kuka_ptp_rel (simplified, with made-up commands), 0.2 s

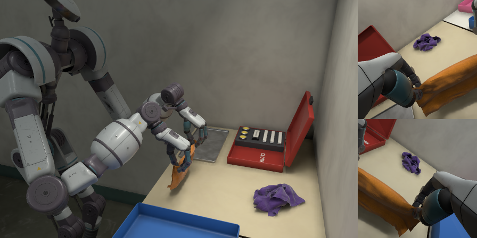R joints 52 30 -48 123 17 -98 54, 617 -49 155, -1 0 -100, 100 1 -1, 0, tips 22 52 152, 29 70 154, 6 68 153. L joints 33 16 -13 125 9 -99 20, 620 170 155, -1 0 -100, -100 0 1, 0, tips 23 -52 151, 30 -70 154, 6 -69 153. Torso joints 511. Base. Camera 974 -1063 802, -30 87 -38, 94 33 0

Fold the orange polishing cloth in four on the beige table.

; hold
